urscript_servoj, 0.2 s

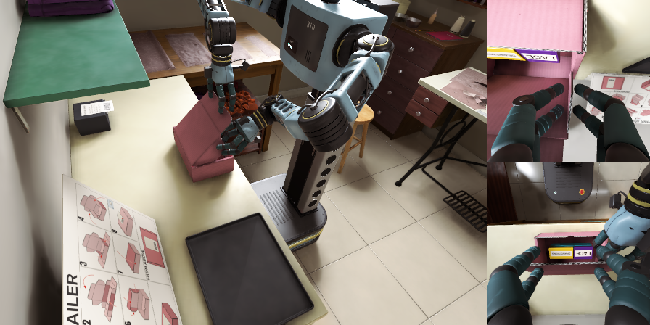R joints 108 19 -106 106 104 -76 -6, 394 -7 1019, 0 0 -100, 1 100 0, 80, tips 19 -48 131, 19 48 131, -19 48 131, -19 -48 131. L joints 79 35 -126 131 -4 -92 32, 438 105 924, 87 -1 -49, -1 100 -5, 13, tips 18 15 130, 19 -14 131, -19 -15 131, -19 14 130. Torso joints 742. Base. Camera 690 719 1517, -35 -62 -71, -90 42 7
servoj([1.8882, 0.3276, -1.8492, 1.8485, 1.8162, -1.3275, -0.1076]) # right
rq_move(73) # right
set_thumb([0.019, -0.048, 0.131]) # right
set_index([0.019, 0.048, 0.131]) # right
set_middle([-0.019, 0.048, 0.131]) # right
set_ring([-0.019, -0.048, 0.131]) # right
servoj([1.3865, 0.6053, -2.1999, 2.2879, -0.0642, -1.6037, 0.5510]) # left
rq_move(225) # left
set_thumb([0.018, 0.015, 0.130]) # left
set_index([0.019, -0.014, 0.131]) # left
set_middle([-0.019, -0.015, 0.131]) # left
set_ring([-0.019, 0.014, 0.130]) # left
set_torso([0.742])
set_base([0.000, 0.000, 0.0000])

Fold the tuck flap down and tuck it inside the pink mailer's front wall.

servoj([1.8882, 0.3281, -1.8494, 1.8498, 1.8160, -1.3268, -0.1067]) # right
set_index([0.019, 0.048, 0.132]) # right
set_ring([-0.019, -0.049, 0.131]) # right
servoj([1.3877, 0.6087, -2.2014, 2.2907, -0.0661, -1.6031, 0.5513]) # left
rq_move(222) # left
set_thumb([0.018, 0.015, 0.131]) # left
set_index([0.019, -0.015, 0.131]) # left
set_ring([-0.019, 0.015, 0.131]) # left
set_base([0.000, 0.000, -0.0001])
